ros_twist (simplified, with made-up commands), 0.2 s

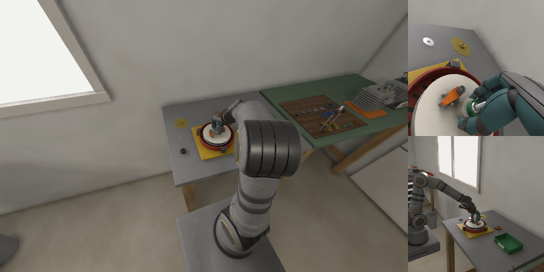R 464 -101 68, 0 0 -100, 98 17 0, 30, tips 13 15 105, 17 58 106, 3 58 105. Base. Camera 13 131 593, 62 -23 -75, -34 -94 0

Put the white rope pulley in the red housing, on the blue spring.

twist: {linear: {x: 0.000, y: 0.000, z: 0.138}, angular: {x: 0.00, y: 0.00, z: 0.00}}
gripper: {position: 0.037}
thumb: {thumb_x: 0.000, thumb_y: -0.020, thumb_z: 0.000}
index: {index_x: 0.001, index_y: 0.027, index_z: 0.000}
middle: {middle_x: 0.000, middle_y: 0.022, middle_z: 0.000}
cmd_vel: {linear: {x: 0.000, y: 0.000}, angular: {z: 0.00}}
